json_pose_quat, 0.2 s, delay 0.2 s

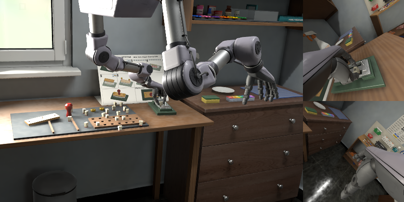R 385 -348 1072, 0 0 -100, 100 0 0, 96, tips 15 -12 123, 26 105 124, 5 106 125, -16 106 122, -40 102 103. L 515 326 858, 21 -9 -97, -97 12 -22, 5, tips 14 -32 124, 22 -59 125, 5 -45 62, -12 -43 56, -28 -40 51. Base. Camera -688 -1052 1413, 61 74 -29, 78 -62 6
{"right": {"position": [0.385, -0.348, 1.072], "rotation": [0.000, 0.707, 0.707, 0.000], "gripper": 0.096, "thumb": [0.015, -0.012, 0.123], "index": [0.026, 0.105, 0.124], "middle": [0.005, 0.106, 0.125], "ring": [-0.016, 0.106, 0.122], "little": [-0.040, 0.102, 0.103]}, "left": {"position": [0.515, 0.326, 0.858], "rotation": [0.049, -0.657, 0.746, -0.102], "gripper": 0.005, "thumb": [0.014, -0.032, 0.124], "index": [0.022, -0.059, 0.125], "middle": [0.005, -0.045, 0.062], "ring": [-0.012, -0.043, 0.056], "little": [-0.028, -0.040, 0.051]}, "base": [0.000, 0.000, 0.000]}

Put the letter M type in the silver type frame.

{"left": {"position": [0.512, 0.326, 0.854], "rotation": [0.032, -0.659, 0.748, -0.069], "gripper": 0.000, "thumb": [0.017, -0.043, 0.121], "index": [0.021, -0.049, 0.122], "middle": [0.005, -0.045, 0.063], "ring": [-0.012, -0.042, 0.056]}}
